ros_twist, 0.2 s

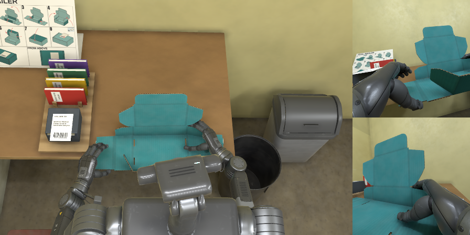R 486 -71 832, 33 81 -48, 81 2 59, 74, tips 27 6 126, 20 96 125, 4 95 125, -12 95 122, -28 96 107. L 388 244 837, 61 -55 -58, -74 -12 -66, 84, tips 16 4 124, 21 -95 125, 4 -95 125, -12 -96 122, -28 -96 106. Base. Camera -318 75 2420, 49 -5 -87, -2 -100 5

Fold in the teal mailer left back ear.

right_twist: {linear: {x: 0.000, y: 0.000, z: 0.000}, angular: {x: 0.00, y: 0.00, z: 0.00}}
right_gripper: {position: 0.096}
right_thumb: {thumb_x: -0.014, thumb_y: -0.007, thumb_z: -0.008}
right_index: {index_x: 0.000, index_y: 0.000, index_z: 0.000}
right_middle: {middle_x: 0.000, middle_y: 0.000, middle_z: 0.000}
right_ring: {ring_x: 0.000, ring_y: 0.000, ring_z: 0.000}
right_little: {little_x: 0.000, little_y: 0.000, little_z: 0.000}
left_twist: {linear: {x: 0.003, y: 0.004, z: 0.028}, angular: {x: 0.00, y: 0.00, z: -0.06}}
left_gripper: {position: 0.081}
left_thumb: {thumb_x: 0.000, thumb_y: 0.000, thumb_z: 0.000}
left_index: {index_x: 0.000, index_y: 0.000, index_z: 0.000}
left_middle: {middle_x: 0.000, middle_y: 0.000, middle_z: 0.000}
left_ring: {ring_x: 0.000, ring_y: 0.000, ring_z: 0.000}
left_little: {little_x: 0.000, little_y: 0.000, little_z: 0.000}
cmd_vel: {linear: {x: 0.000, y: 0.000}, angular: {z: 0.00}}
